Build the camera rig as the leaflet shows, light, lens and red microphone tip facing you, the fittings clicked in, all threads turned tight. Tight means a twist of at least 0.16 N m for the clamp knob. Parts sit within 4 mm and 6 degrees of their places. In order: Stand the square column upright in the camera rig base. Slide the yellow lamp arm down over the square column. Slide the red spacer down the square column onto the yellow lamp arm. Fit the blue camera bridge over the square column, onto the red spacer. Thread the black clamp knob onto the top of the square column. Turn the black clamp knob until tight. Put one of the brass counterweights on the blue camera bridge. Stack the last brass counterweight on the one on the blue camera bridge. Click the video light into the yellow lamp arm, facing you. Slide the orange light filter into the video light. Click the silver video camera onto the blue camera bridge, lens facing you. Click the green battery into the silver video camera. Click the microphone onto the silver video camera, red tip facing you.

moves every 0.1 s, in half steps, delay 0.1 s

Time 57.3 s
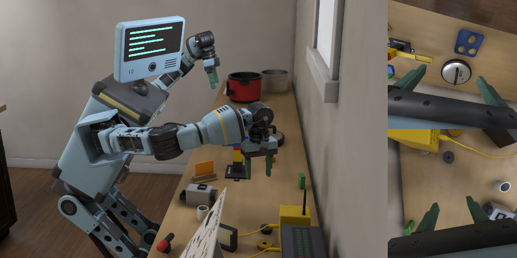C519 R555664575500600500404500473060e480624565 L527624750520598496516500599110e488611812

R513570414499484499500
R510566434500486500500
R507558456500490500500e506520506
R506546477499494499500
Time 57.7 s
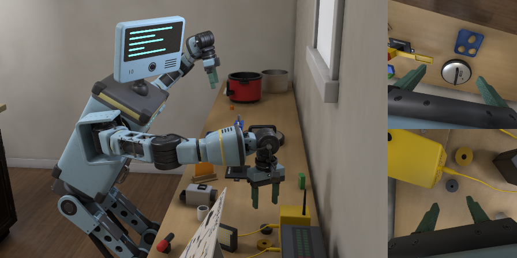C519 R558679556499600500408500461060e481631565 L527624750520598496516500599110e488611812

R503532492
R500520500
R501510501
R501506501
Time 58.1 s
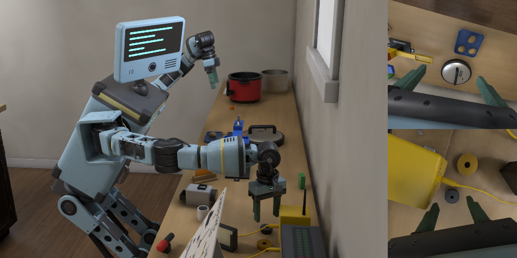C519 R558687553500600500409500459060e482634565 L527624750520598496516500599110e488611812

hold
hold
hold
R500514500500498500500
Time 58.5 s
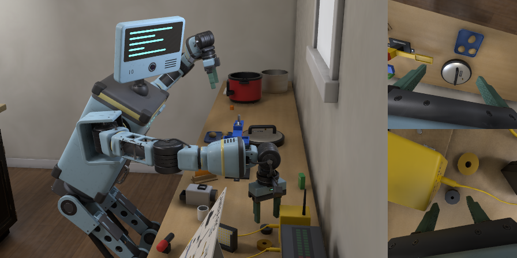C519 R558688553500600500409500459060e482635565 L527624750520598496516500599110e488611812

R499532499500496500500
R499542499
R501540499
R500532500
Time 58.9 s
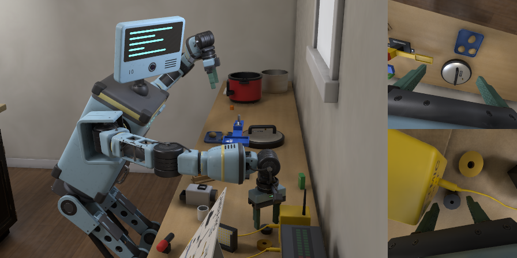C519 R558693553500600500410500457060e482637565 L527624750520598496516500599110e488611812

R500520500
R500510500
hold
hold
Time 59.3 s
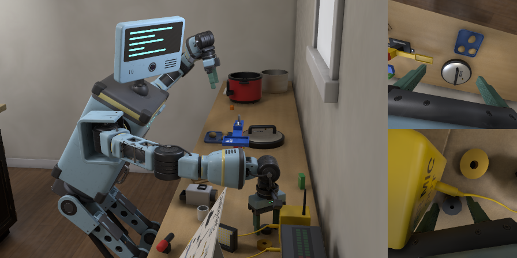C519 R558698553500600500410500457060e482640565 L527624750520598496516500599110e488611812

R500500500500500500474
hold
hold
hold
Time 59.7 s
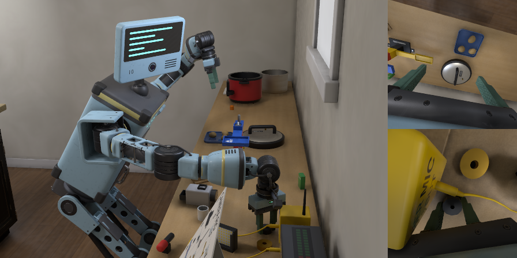C519 R558698553500600500410500457037e482640565 L527624750520598496516500599110e488611812

hold
R500500500500500500496
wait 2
R500484500
R500466506
R497446528500494500500
R493434552500490500500e487462490
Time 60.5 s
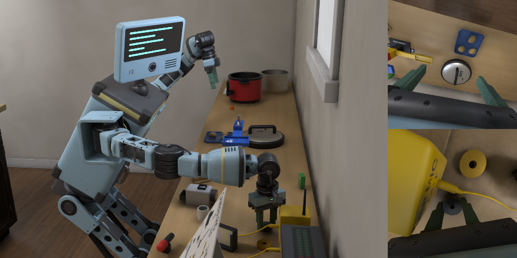C519 R558696553500600500410500457037e482638565 L528624750520598496516500599110e488611812

R491426576500486500500
R490424592501484501500
R489424599501482501500
R490424600501482501500
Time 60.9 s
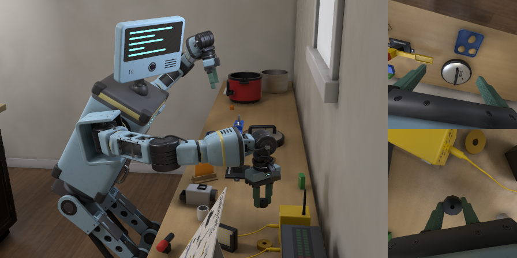C519 R557681566500600500413500450037e480631563 L527624750520598496516500599110e488611812

R490426600500482500500e511464520
R489426602500482500500e514460525
R489428602500482500500e523460534
R489430602501482501500e523460540
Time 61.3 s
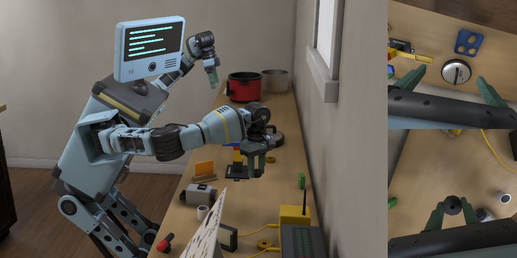C519 R554663591501600500422500437037e482623567 L527624750520598496516500599110e488611812

R490428603501484501500e528462548
R490430603500484500500e527462552
R490434603500482500500e518444558
R488436605500482500500e521446567
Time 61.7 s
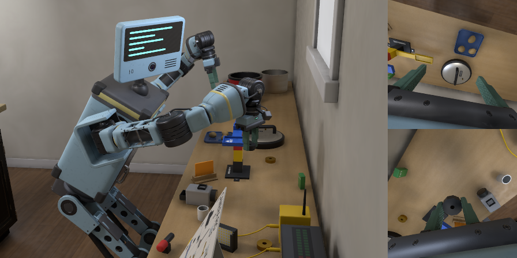C519 R552649611500600500430500429037e487614577 L527624750520598496516500599110e488611812

R490438609500482500500e521458572
R490446612500482500500e521464578
R488452616500482500500e518466583
R488464616500484500500
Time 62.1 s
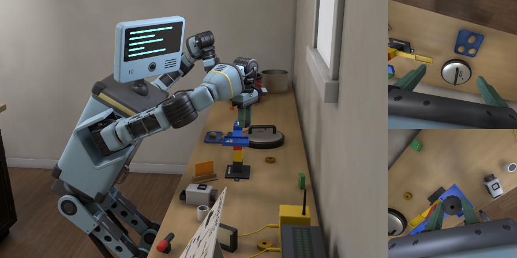C519 R550634637500600500442500419037e492604593 L527624750520598496516500599110e488611812

R490484609500484500500
R491504596500486500500
R494524568500490500500
R496534541
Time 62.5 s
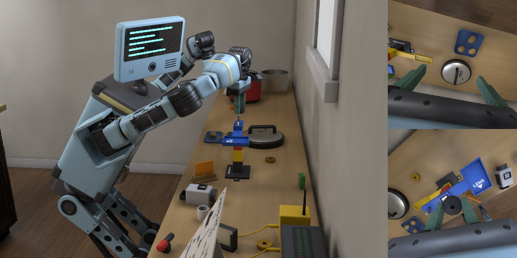C519 R547630661500600499452499412037e495601611 L527624750520598496516500599110e488611812

R497534517503498500500e506510497
R499524504
R501514499
R501510499
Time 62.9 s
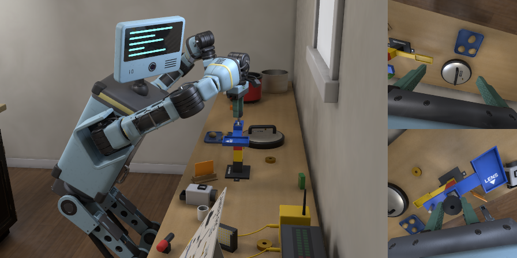C519 R547636667500600500454500411037e497603612 L527624750520598496516500599110e488611812

hold
hold
hold
R499506499
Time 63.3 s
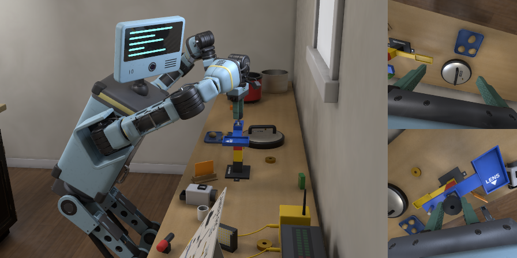C519 R547638667500600500454500411037e497604611 L527624750520598496516500599110e488611812

R499512499
R500516497
R501516499
R500514500
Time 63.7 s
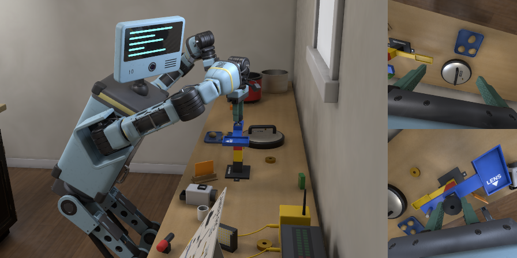C519 R547640666500600500454500411037e497605610 L527624750520598496516500599110e488611812

R500512500
R500508500
R500506500
hold
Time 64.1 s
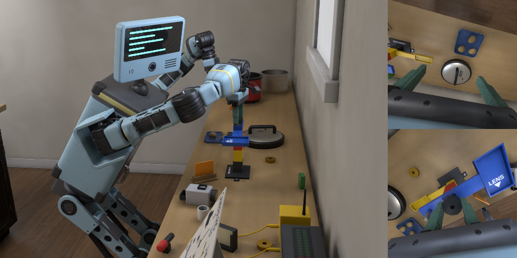C519 R547642666500600500454500411037e498607609 L527624750520598496516500599110e488611812

hold
hold
R500502500
R500504500500504500500
R500504500500526500500
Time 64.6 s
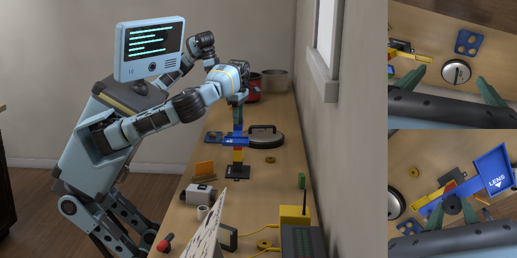C519 R547643666500600500454500411037e498607609 L527624750520598496516500599110e488611812

R500502500499554499500e494488500
R499502501500580500500
R499502501500598500500
R500502500500606500500e493486501
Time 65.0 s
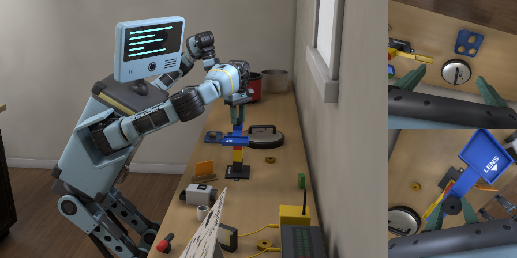C519 R547643667500600500419500442037e497605609 L527624750520598496516500599110e488611812

R500502500500608500500
R500502500500608500500e493484501
R500502500500608500500
R500502500500608500500e492484503
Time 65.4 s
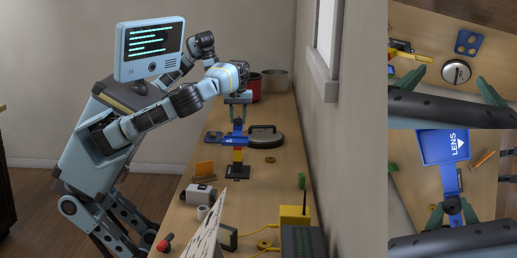C519 R547643667500600500400500509037e496602609 L527624750520598496516500599110e488611812

R500502500500608500500
R500502500500608500500e490482504
R500502500500608500500
R500502500500608500500
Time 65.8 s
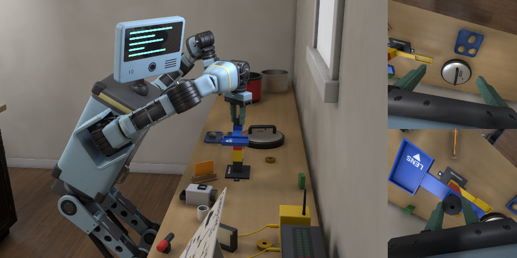C519 R547643667500600500446500584037e494599610 L527624750520598496516500599110e488611812

R500502500500608500500e490480507
R500502500500606500500
R500502500500606500500e489480508
R500502500500608500500
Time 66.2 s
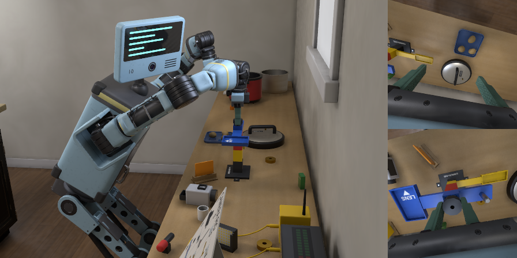C519 R547643667501600500524500597037e492595611 L527624750520598496516500599110e488611812

R500502500500608500500e489480511
R500502500500608500500
R500502500500608500500e487480513
R500502500500606500500e493490507
